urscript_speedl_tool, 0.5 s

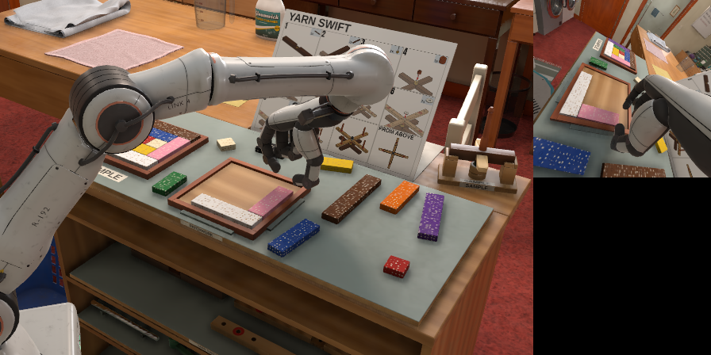R 47 639 1044, -6 100 -2, -65 -3 76, 24, tips 23 36 155, 23 99 157, 9 63 94, -14 59 83, -31 58 75. Base. Camera 1563, 1 52 85, 100 -1 0

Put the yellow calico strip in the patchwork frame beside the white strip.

speedl(in_tool([-0.217, 0.047, -0.009, -0.03, -0.11, 1.29]), a=5)
rq_move(198)
set_thumb([0.000, 0.000, 0.000])
set_index([0.000, -0.002, -0.001])
set_middle([0.000, 0.000, 0.015])
set_ring([0.000, -0.006, 0.017])
set_little([0.001, -0.002, 0.011])
set_base([0.000, 0.000, 0.000])
